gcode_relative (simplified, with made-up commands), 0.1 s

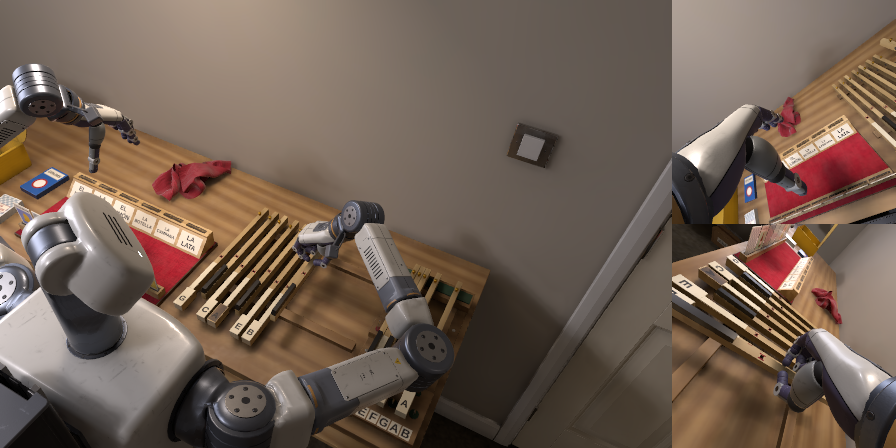R 558 -73 80, 0 2 -100, 0 100 2, 1, tips 18 34 107, 18 58 107, 6 44 69, -10 41 61, -22 40 55. L 420 343 330, 0 0 -100, -100 0 0, 96, tips 15 12 123, 21 -106 124, 4 -106 125, -13 -107 122, -28 -104 102. Base. Camera -186 -459 1031, 65 29 -70, 46 -89 6

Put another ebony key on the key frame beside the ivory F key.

T1 G91 G1 X-0.3 Y-7.6 Z2.3 A0.0 B0.0 C0.0 S0.4
